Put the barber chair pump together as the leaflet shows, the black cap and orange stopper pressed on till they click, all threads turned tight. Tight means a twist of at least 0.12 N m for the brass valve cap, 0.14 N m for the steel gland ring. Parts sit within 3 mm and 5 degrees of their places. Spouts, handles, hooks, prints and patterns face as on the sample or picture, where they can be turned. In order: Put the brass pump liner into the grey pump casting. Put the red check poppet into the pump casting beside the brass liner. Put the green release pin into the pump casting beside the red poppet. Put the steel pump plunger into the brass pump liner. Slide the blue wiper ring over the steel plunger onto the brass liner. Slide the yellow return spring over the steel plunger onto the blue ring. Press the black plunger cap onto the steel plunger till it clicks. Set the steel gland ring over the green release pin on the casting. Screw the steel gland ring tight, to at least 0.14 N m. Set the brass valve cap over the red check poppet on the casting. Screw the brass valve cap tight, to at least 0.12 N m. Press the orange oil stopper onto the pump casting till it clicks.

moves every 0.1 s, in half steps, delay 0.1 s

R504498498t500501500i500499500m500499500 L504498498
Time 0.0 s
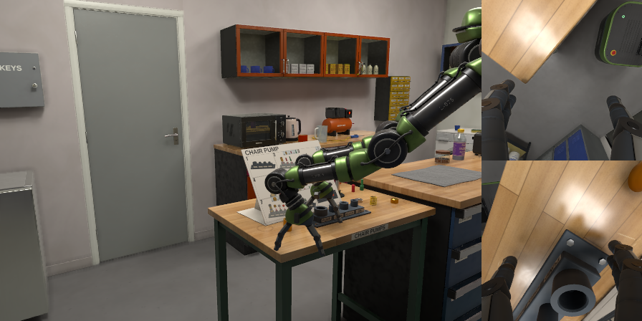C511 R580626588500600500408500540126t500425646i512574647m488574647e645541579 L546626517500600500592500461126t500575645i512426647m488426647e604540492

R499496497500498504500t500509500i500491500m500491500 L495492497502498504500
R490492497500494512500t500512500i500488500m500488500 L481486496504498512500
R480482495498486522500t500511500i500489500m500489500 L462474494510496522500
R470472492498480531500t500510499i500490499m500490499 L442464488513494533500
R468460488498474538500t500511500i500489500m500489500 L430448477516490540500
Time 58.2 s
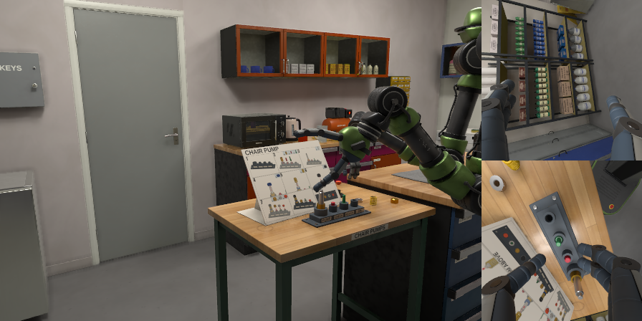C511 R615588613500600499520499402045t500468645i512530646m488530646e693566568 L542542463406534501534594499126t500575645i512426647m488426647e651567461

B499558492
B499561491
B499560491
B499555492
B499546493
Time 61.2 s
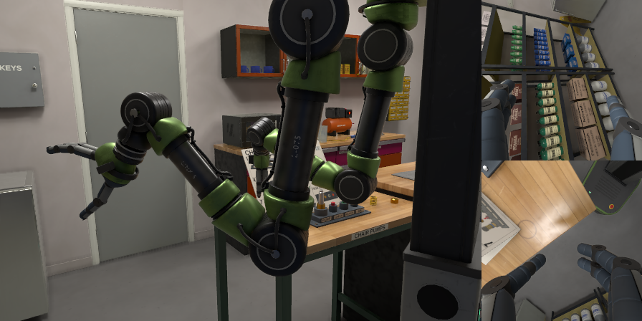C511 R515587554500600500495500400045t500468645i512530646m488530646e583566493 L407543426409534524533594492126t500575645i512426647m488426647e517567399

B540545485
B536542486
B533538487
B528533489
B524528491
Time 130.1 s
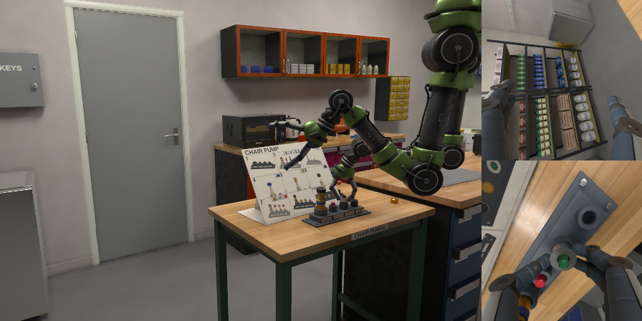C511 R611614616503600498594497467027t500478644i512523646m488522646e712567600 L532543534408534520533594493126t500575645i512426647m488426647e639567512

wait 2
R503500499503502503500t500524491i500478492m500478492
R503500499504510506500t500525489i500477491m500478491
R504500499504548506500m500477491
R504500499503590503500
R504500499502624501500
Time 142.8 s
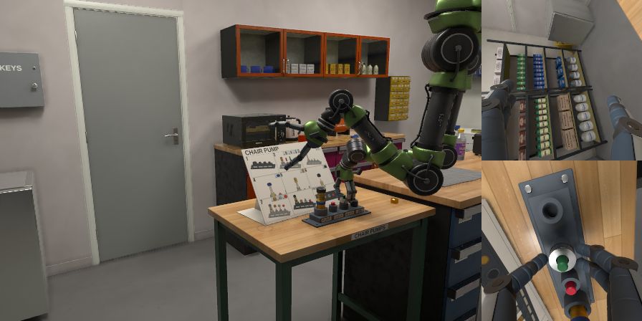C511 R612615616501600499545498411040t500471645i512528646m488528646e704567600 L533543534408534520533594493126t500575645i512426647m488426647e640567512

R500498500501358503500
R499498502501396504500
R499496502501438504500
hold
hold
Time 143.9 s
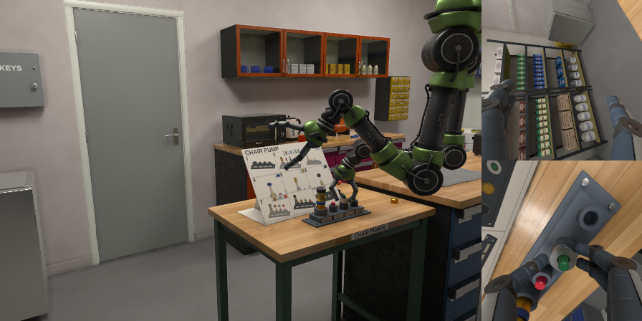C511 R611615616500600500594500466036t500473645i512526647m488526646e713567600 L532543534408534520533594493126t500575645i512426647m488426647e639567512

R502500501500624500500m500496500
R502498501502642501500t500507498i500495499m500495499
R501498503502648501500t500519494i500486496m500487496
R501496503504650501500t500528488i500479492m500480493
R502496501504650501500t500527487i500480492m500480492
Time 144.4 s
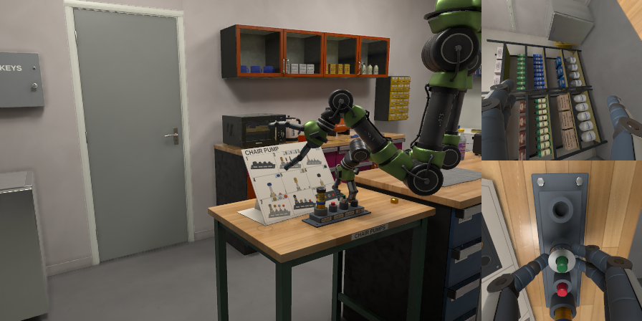C511 R612616616501600499547499412028t500476645i512521646m488522646e706567600 L532543534408534520533594493126t500575645i512426647m488426647e639567512

R502496501504642501500t500520492i500485495m500484495
R502494501502604501500t500506499i500495499m500495499
R502494501503552499500t500498500i500501500m500501500
R500496500501480498500t500497500i500502500m500502500
R500498500500420500500t500496500i500503500m500503500
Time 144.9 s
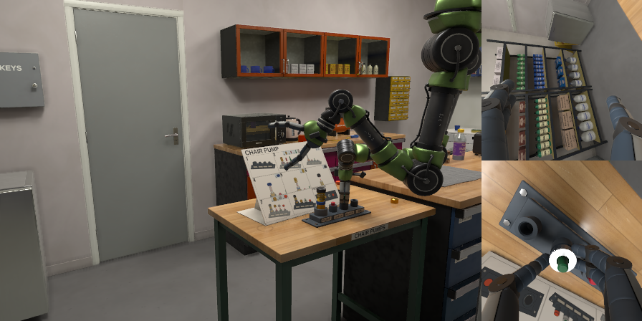C511 R612616616500600500468500405029t500477645i512522646m488523646e693565600 L532543534408534520533594493126t500575645i512426647m488426647e639567512

R500498500500378500500t500496500i500503500m500503500
R502500501500360500500m500503500
R502498501500352500500i500503500
R502498501499352502500t500499501i500503500m500502500
R502498501501350503500t500499501m500502500
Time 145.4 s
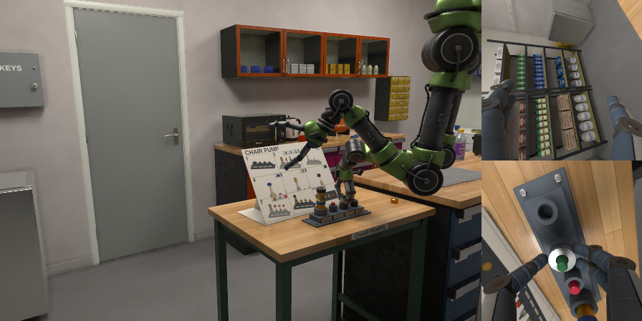C511 R612616616501600499536499407038t500472644i512526646m488527646e704567600 L533543534408534520533594493126t500575645i512426647m488426647e640567512

R502498501501358504500t500502501i500496500m500496500
R499498502502398505500t500504500
R499496502501450504500t500505500
R501498503501520503500t500505500i500496500m500496500
R502498501500580500500t500505500i500496500m500496500
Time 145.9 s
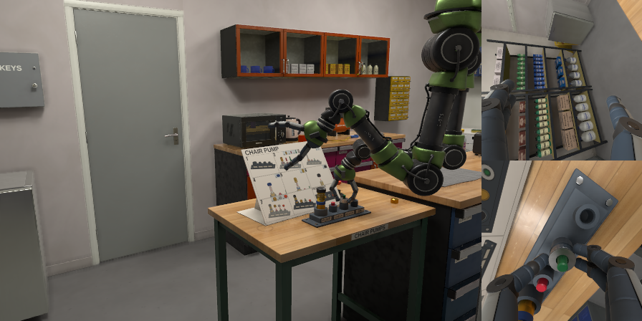C511 R612616616500600500592500462033t500474645i512524646m488524646e713567600 L533543534408534520533594493126t500575645i512426647m488426647e639567512

R502498501500620500500t500499500i500496500m500501500
R502498501502642501500t500510496i500494498m500493498
R502498501502648501500t500522491i500486495m500485495
R501498503504650501500t500530486i500480492m500478492
R502496501502650501500i500480492
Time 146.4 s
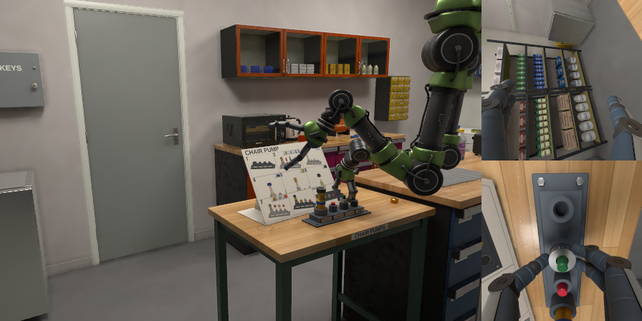C511 R612616616501600499547499412028t500477645i512521646m488522646e706567600 L532543534408534520533594493126t500575645i512426647m488426647e639567512

R504496501504644501500t500521492i500484495m500484495
R502496501502606501500t500507498i500494498m500494498
R502496501503552499500t500499500i500501500m500501500
R502496501501480498500t500497500i500502500m500502500
R500498500501420498500t500496500i500503500m500503500
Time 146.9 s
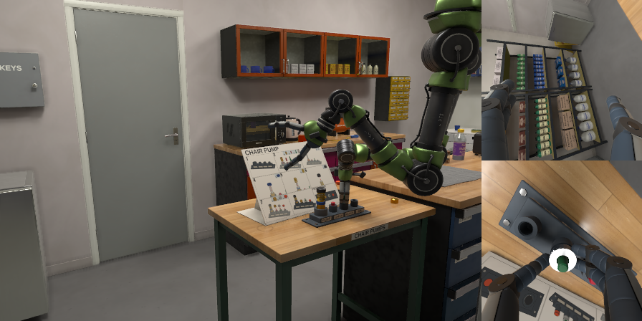C511 R612616616500600500468500405029t500477645i512522646m488523646e693565600 L532543534408534520533594493126t500575645i512426647m488426647e639567512

R502498501500378500500t500496500i500503500m500504500
R502500501500360500500i500503500
R502498501500352500500i500503500m500503500
R502498501501352503500t500498501i500503500m500502500
R502498501501350503500m500502500
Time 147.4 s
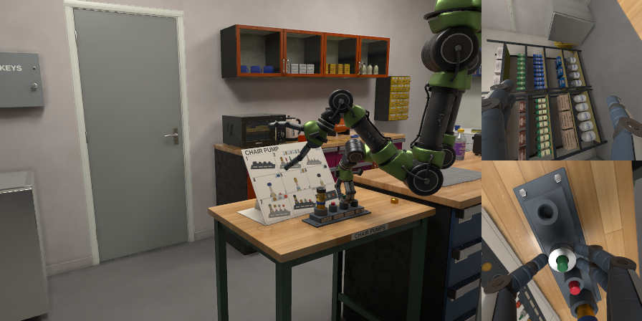C511 R612616616501600499536499407038t500472645i512527646m488527646e704567600 L533543534408534520533594493126t500575645i512426647m488426647e640567512

R500498500501358504500t500503501i500496500m500496500
R499498502501396504500t500510500
R499496502501450504500t500505500
R501498503501522503500t500501500i500496500m500496500
R504498501500580500500i500496500m500496500
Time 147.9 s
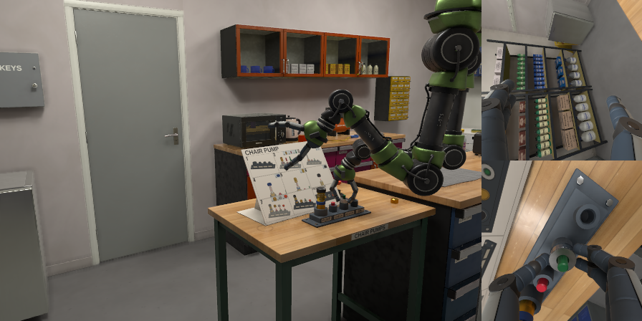C511 R611616616501600500592499462032t500476646i512524646m488524646e713567600 L533543534408534520533594493126t500575645i512426647m488426647e639567512

R502498501500620500500t500502499i500501500m500501500
R502498501502640501500t500514496i500494498m500494498
R501498503504648501500t500525490i500486495m500485495
R502498501504650501500t500530486i500478492m500478492
R503496499504652501500
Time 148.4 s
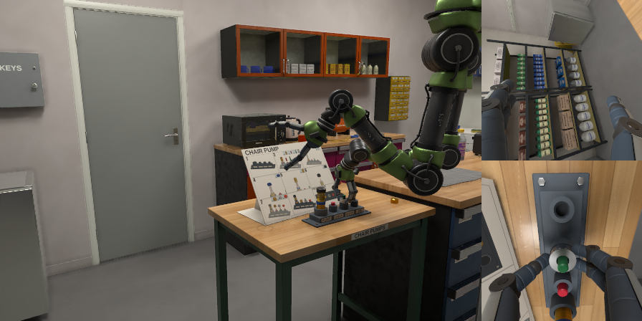C511 R612616616501600499548499412028t500477645i512522646m488523646e706567600 L532543534408534520533594493126t500575645i512426647m488426647e639567512

R503496499502644501500t500521491i500483494m500483494
R503496499503606499500t500507498i500494499m500494499
R502496501503552499500t500499500i500501500m500501500
R500496500501480498500t500498500i500503500m500502500
R500498500500420500500t500497500i500504500m500504500
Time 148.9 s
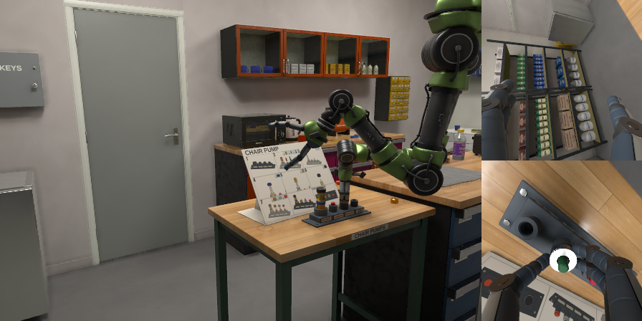C511 R612616616500600500468500405029t500477645i512523646m488523646e693565600 L533543534408534520533594493126t500575645i512426647m488426647e640567512

R500498500500378500500t500496500i500504500m500504500
R503500499500360500500m500503500
R504498499502352501500
R502498501502352501500t500498500m500501500
R502498501501350503500i500501500m500501500
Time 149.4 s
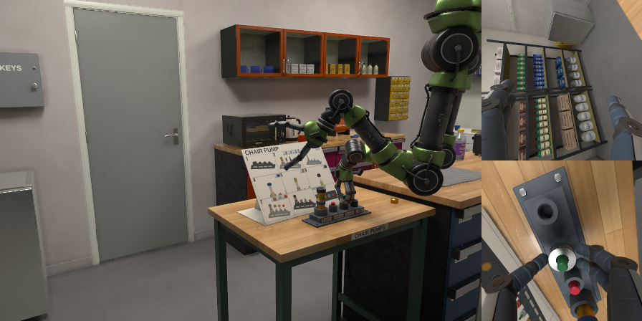C511 R612616616501600499536499407038t500472645i512527646m488527646e704567600 L533543534408534520533594493126t500575645i512426647m488426647e640567512

R499498502501358503500t500498500
R499498502501396504500m500501500
R499496502501438504500i500501500
hold
hold
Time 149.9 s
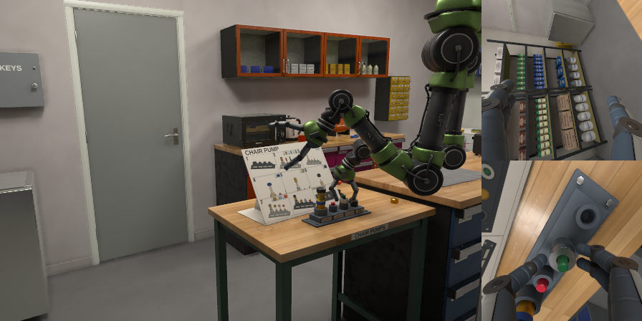C511 R611616616501600500593499463041t500470645i512528646m488528646e713567600 L532543534408534520533594493126t500575645i512426647m488426647e639567512

R502498501
hold
hold
R503500499500502500500t500503500i500496500m500497500
R503500499500512500500t500510500i500490500m500490500
R504500499500548500500t500506499i500495499m500495499
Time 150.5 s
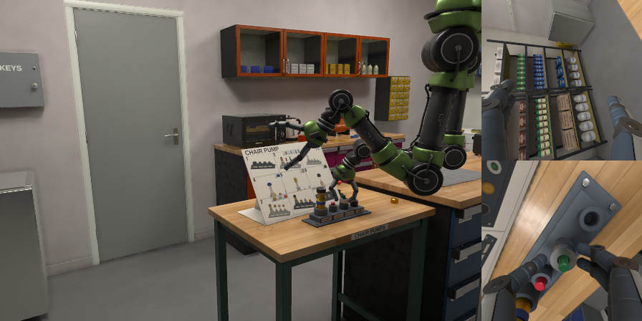C511 R611615616500600500594500467041t500471645i512528646m488528646e713567600 L532543534408534520533594493126t500575645i512426647m488426647e639567512

R504498501500590500500t500501500i500498500m500499500
R502498501500624500500t500505499i500496499m500496499
R502498501502642501500t500517494i500487496m500487496
R502498501502648501500t500528488i500479493m500479493
R502498501502650501500t500528487i500479492m500479492
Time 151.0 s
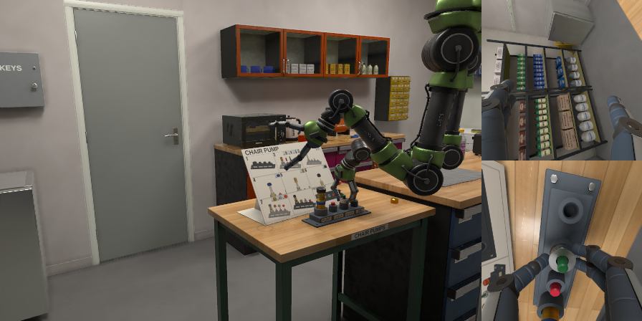C511 R612616616501600499564499423029t500476645i512522646m488522646e709567600 L532543534408534520533594493126t500575645i512426647m488426647e639567512

R502496501502650501500t500527488
R502496501504644501500t500521492i500485495m500484495
R502496501504604499500t500507498i500495499m500494499
R502496501503552499500t500499500i500501500m500501500
R500496500500480500500t500498500i500502500m500502500
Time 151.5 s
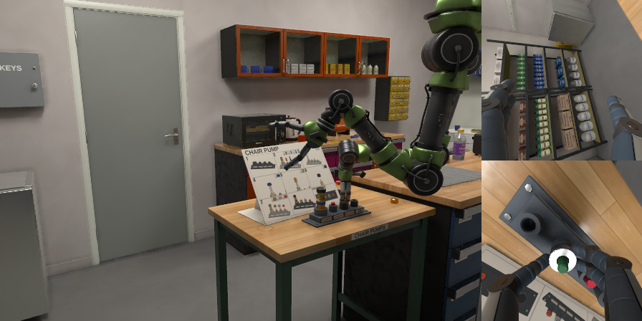C511 R612616616500600500475500403028t500477644i512521646m488522646e694565600 L532543534408534520533594493126t500575645i512426647m488426647e639567512

R499498502500420500500t500497500i500503500m500503500
R502498501500378500500t500497500m500503500
R502500501500360500500
R503498499500352500500t500499500
R502498501499352502500t500499500i500502500m500502500
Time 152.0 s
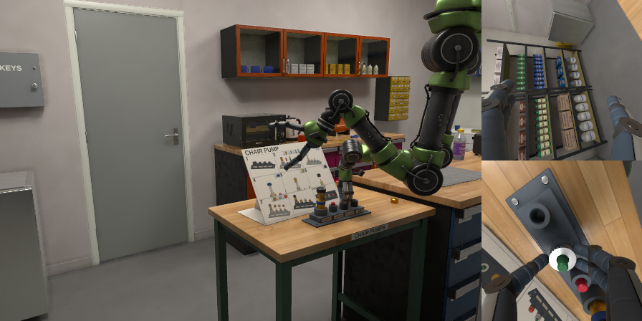C511 R612616616501600499517499401036t500473644i512525646m488526646e701566600 L532543534408534520533594493126t500575645i512426647m488426647e640567512

R502498501501350503500t500498500i500503500m500502500
R499498502501358504500t500502501i500497500m500497500
R499498502502398505500t500507501
R499496502502450505500t500508501
R502498501501522503500t500501501i500496501m500496501
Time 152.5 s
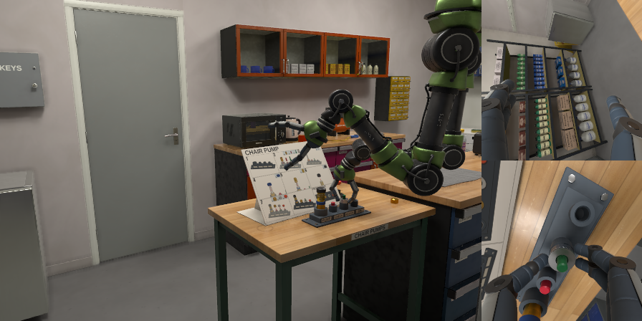C511 R612616616501600499590499456034t500474645i512524646m488525646e712567600 L532543534408534520533594493126t500575645i512426647m488426647e639567512

R504498501500580500500t500501499i500500501m500501500
R504500501500620500500t500512496i500492498m500492498
R502500501502640501500t500524490i500485494m500484494
R502498501502648501500t500530486i500479491m500479492
R502498501502650501500
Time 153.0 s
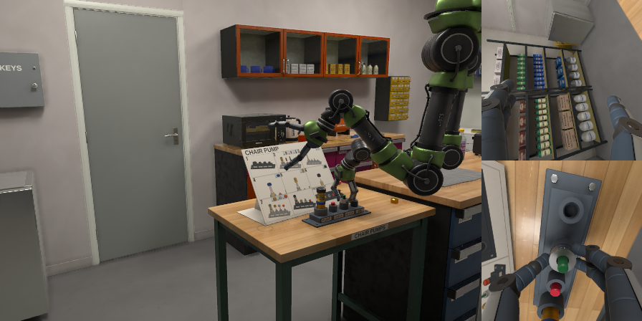C511 R612616616501600499564499423029t500477645i512522646m488523646e709567600 L532543534408534520533594493126t500575645i512426647m488426647e639567512

R503496499502652501500i500479492m500479492
R503496499502644501500t500522492i500484495m500483495
R500496500503606499500t500507498i500495499m500494499
R500496500503554499500t500499500i500501500m500501500
R500496500503480499500t500498500i500502500m500502500
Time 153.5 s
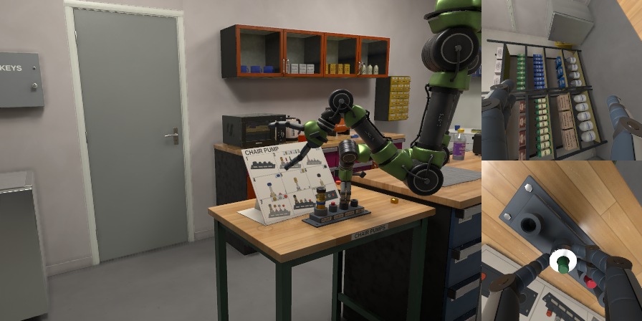C511 R612616616499600499475499403028t500477645i512522646m488523646e694565600 L533543534408534520533594493126t500575645i512426647m488426647e640567512

R500498500500420500500t500497500i500503500m500503500
R502498501500378500500t500497500i500503500m500504500
R502498501500360500500m500503500
R504498501502352501500t500498500i500502500
R502498501502352501500t500498500i500502500m500501500
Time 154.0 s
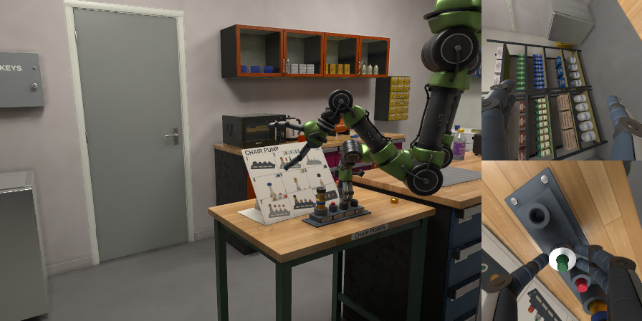C511 R612616616500600499517499401037t500473645i512526646m488527646e701566600 L532543534408534520533594493126t500575645i512426647m488426647e640567512

R502498501501350503500t500498500i500502500m500501500
R500498500501358503500t500503500i500496500m500497500
R499498502501398504500m500496500
R499496502502450505500
R501498503501522503500t500504500i500495500m500496500
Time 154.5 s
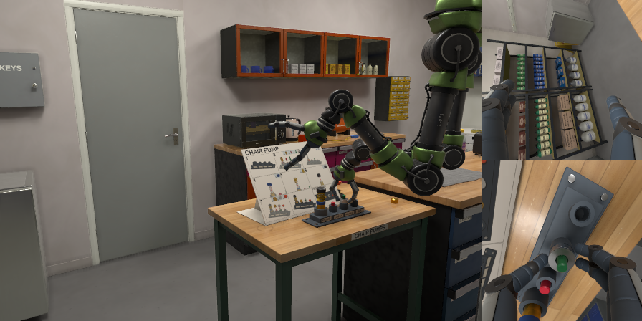C511 R612616616502600500590498456035t500474645i512525646m488526646e712567600 L532543534408534520533594493126t500575645i512426647m488426647e639567512

R502498501500580500500i500495500m500496500
R502498501500620500500t500499500m500501500
R502498501502640501500t500509497i500494498m500493498
R501498503504648501500t500521492i500486495m500485495
R501498503504650501500t500529487i500480492m500479492
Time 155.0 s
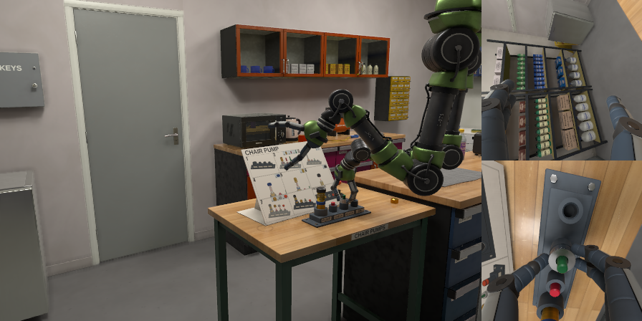C511 R612616616501600499564498423030t500475645i512521647m488523646e709567600 L533543534408534520533594493126t500575645i512426647m488426647e639567512

R502496501504652501500i500480492
R502496501502644501500t500521492i500484494m500484495
R502496501503606499500t500507498i500494499m500494499
R502496501503554499500t500499500i500501500m500501500
R499496502503480499500t500497500i500502500m500502500
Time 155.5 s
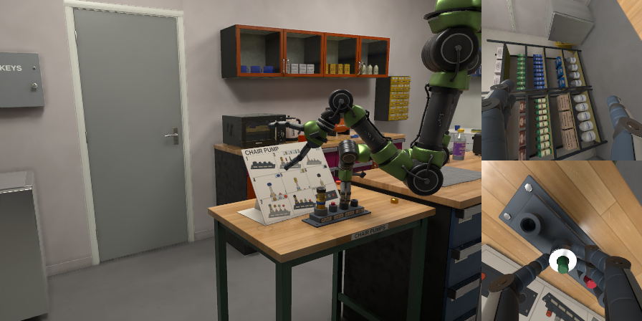C511 R612616616499600499475499403027t500478644i512521646m488522646e694565600 L532543534408534520533594493126t500575645i512426647m488426647e639567512

R499498502500420500500t500496500i500503500m500503500
R502498501500378500500t500496500i500503500m500504500
R504500501500360500500m500503500
R504498499502352501500t500499500i500502499
R502498501502352501500t500499500i500503499m500501500
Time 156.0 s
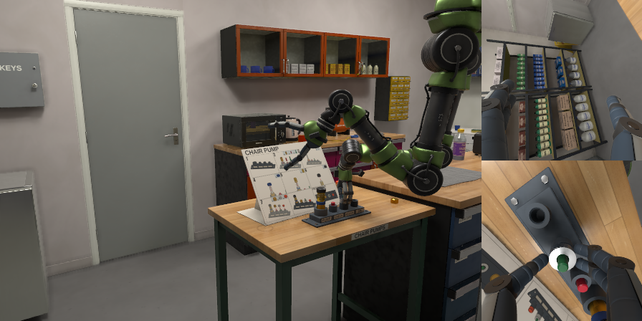C511 R612616616501600499517499401037t500472644i512526647m488527646e701566600 L532543534408534520533594493126t500575645i512426647m488426647e640567512

R500498500501350503500t500499501i500503500m500501500
R500498500501358503500t500498501m500502501
R499498502501396504500
R499496502501438504500
hold
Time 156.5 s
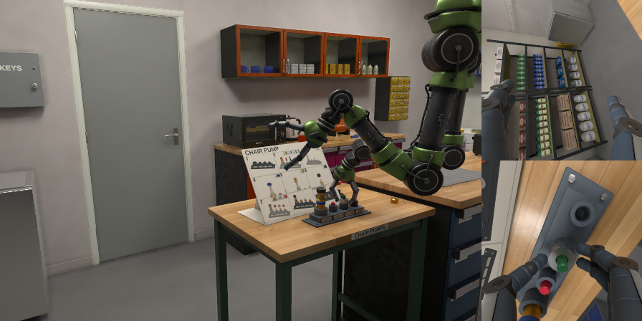C511 R612616616501600500590499456041t500470645i512529646m488529647e712567600 L532543534408534520533594493126t500575645i512426647m488426647e639567512

hold
hold
hold
R502498501500502500500t500504500i500496500m500495500
R502498501500512500500t500510500i500490500m500494500
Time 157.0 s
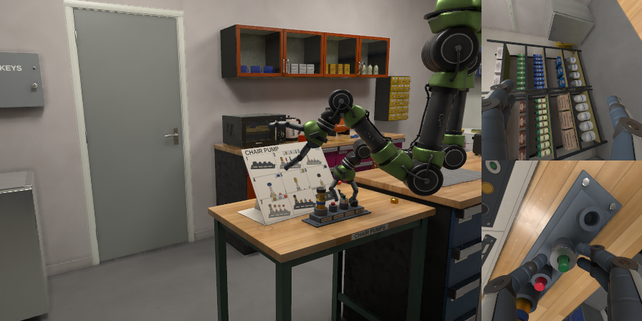C511 R611616616500600500594500467042t500470645i512529646m488529647e713567600 L532543534408534520533594493126t500575645i512426647m488426647e639567512

R504500499500548500500t500505500i500495500m500494500
R504500499500590500500t500505500i500495500m500494500
R504500499500624500500t500501500i500499500m500498500
R502498501502642501500t500513496i500491497m500492497
R501498503502648501500t500523490i500484494m500484494
